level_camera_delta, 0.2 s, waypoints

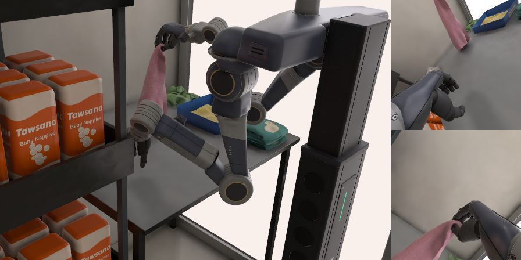R -97 426 1520, -46 81 36, -64 -59 49, 0, tips 16 45 122, 22 58 126, 4 56 125, -12 50 122, -27 52 109. L -128 658 1149, -3 99 10, 34 11 -93, 44, tips 15 -17 124, 21 -76 125, 4 -76 125, -13 -77 122, -28 -78 110. Base. Camera 1560, 2 44 90, 100 -6 0

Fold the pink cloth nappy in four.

R509485476502490503500t501514494i498487495m500494497r500500500l500500500 L500500500500500500501t500500500i500500500m500499500r500500500l500500500 B500500500
